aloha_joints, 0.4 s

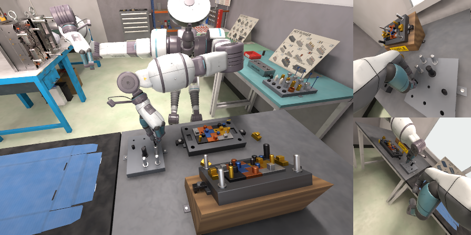R joints -18 79 92 117 111 -90 -12, 481 -516 248, 1 0 -100, 82 57 0, 10, tips 24 37 133, 26 80 136, 9 54 93. L joints 138 -2 -100 75 74 -108 127, 805 -166 66, 2 2 -100, -57 -82 -2, 0, tips 22 -45 153, 24 -74 154, 9 -55 80. Torso joints 279. Base. Camera 1270 -65 573, -77 -1 -64, 0 100 -1
[2.406, -0.029, -1.741, 1.305, 1.288, -1.878, 2.213, 0.00, 0.022, -0.045, 0.153, 0.024, -0.074, 0.154, 0.009, -0.055, 0.080, -0.306, 1.380, 1.597, 2.047, 1.936, -1.563, -0.207, 0.08, 0.024, 0.037, 0.133, 0.026, 0.080, 0.136, 0.009, 0.054, 0.093, 0.279, 0.000, 0.000, 0.000]

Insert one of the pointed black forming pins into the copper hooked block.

[2.426, -0.030, -1.745, 1.302, 1.307, -1.878, 2.206, 0.00, 0.023, -0.052, 0.151, 0.025, -0.066, 0.152, 0.009, -0.056, 0.079, -0.306, 1.380, 1.598, 2.047, 1.937, -1.563, -0.207, 0.08, 0.024, 0.037, 0.133, 0.026, 0.079, 0.136, 0.009, 0.054, 0.092, 0.279, 0.000, 0.000, 0.000]
